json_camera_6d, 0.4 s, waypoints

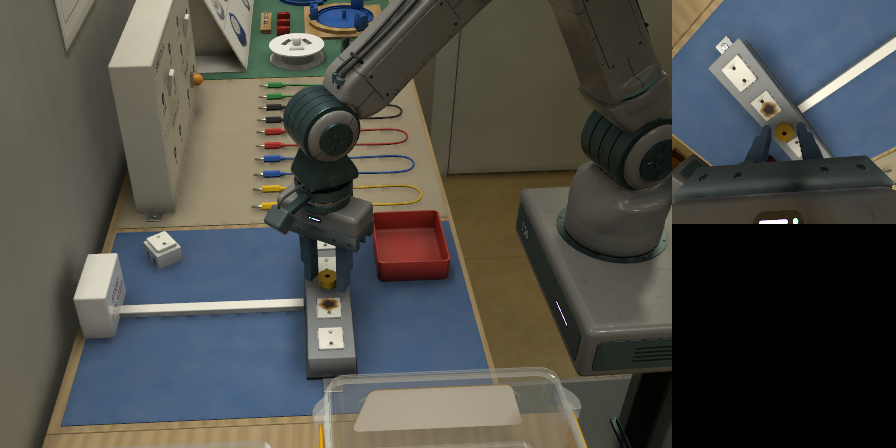R -11 66 1022, 2 80 60, -87 -28 40, 37. Base. Camera 718, -1 -80 -60
{"arm": {"position": [-0.011, 0.066, 1.022], "rotation": [-0.491, 0.535, -0.688, -0.871, -0.280, 0.403], "gripper": 0.037}, "base": [0.000, 0.000, 0.000]}

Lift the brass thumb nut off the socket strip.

{"arm": {"position": [-0.011, 0.065, 1.023], "rotation": [-0.490, 0.534, -0.689, -0.871, -0.281, 0.402], "gripper": 0.000}, "base": [0.000, 0.000, -0.001]}
